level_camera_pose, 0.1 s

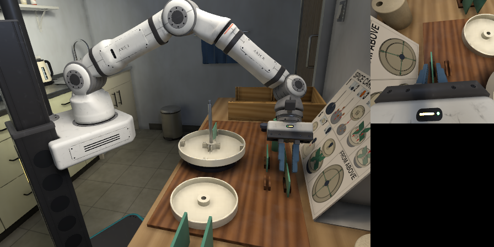R 244 360 525, -19 78 -60, -95 -1 30, 20. Base. Camera 428, -3 38 93, 100 8 0
R561590381481578440405499530020 B500500500

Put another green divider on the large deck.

R561593380481578440404500530020
